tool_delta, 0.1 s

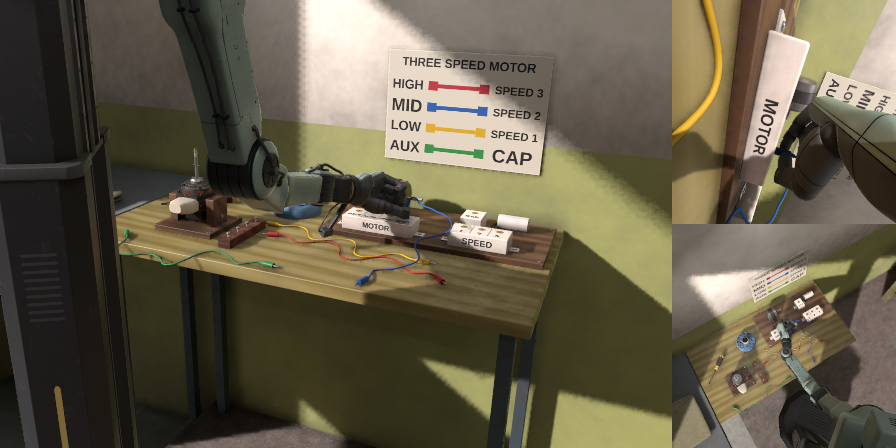R 184 466 1442, 94 35 -3, 7 -9 99, 0, tips 19 40 128, 26 62 130, 8 54 76, -13 51 68. Base. Camera 1330, 1 33 94, 100 -2 0

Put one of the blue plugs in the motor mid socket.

R511499509500501500500t506525487i505478483m500500500r500500501 B500500500
